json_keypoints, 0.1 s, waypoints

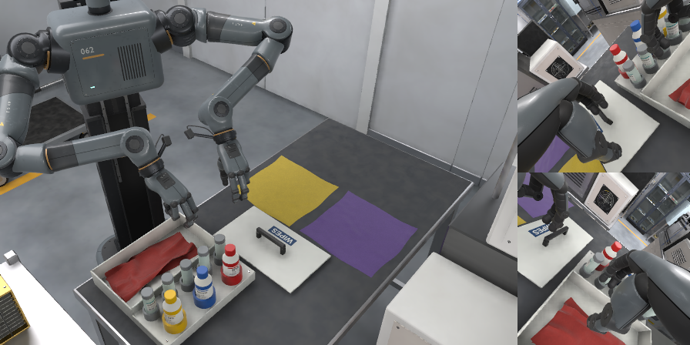R 547 20 156, -1 1 -100, 92 40 0, 56, tips 16 11 124, 27 83 124, 6 83 124, -13 40 67. L 512 186 151, 0 0 -100, -100 -6 0, 61, tips 17 -8 123, 27 -86 124, 6 -86 125, -13 -40 66. Base. Camera 1465 -206 1039, -70 35 -63, 45 89 0
{"right": {"points": [547.6, 19.6, 275.6, 512.0, 5.0, 155.7, 581.7, 35.8, 155.5], "thumb": [16.3, 10.6, 123.8], "index": [26.9, 83.3, 124.3], "middle": [5.6, 83.4, 124.5], "ring": [-13.1, 40.0, 67.0]}, "left": {"points": [511.7, 185.9, 271.2, 471.2, 183.4, 151.2, 552.3, 187.9, 151.2], "thumb": [17.0, -8.1, 123.4], "index": [27.1, -85.8, 124.5], "middle": [5.6, -85.8, 124.6], "ring": [-13.1, -40.2, 66.4]}, "base": [0.0, 0.0, 0.000]}

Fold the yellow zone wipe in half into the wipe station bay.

{"right": {"points": [531.5, 90.7, 269.0, 493.0, 75.0, 149.1, 568.6, 108.1, 148.9], "thumb": [17.3, 7.4, 123.8], "index": [27.0, 86.0, 124.3], "middle": [5.6, 86.5, 124.5], "ring": [-13.1, 40.0, 67.1]}, "left": {"points": [509.1, 256.9, 264.7, 465.7, 254.5, 144.9, 551.9, 259.1, 144.6], "thumb": [16.9, -5.6, 123.4], "index": [27.0, -86.5, 124.5], "middle": [5.6, -87.8, 124.5], "ring": [-13.3, -40.3, 65.8]}, "base": [0.0, 0.0, 0.001]}
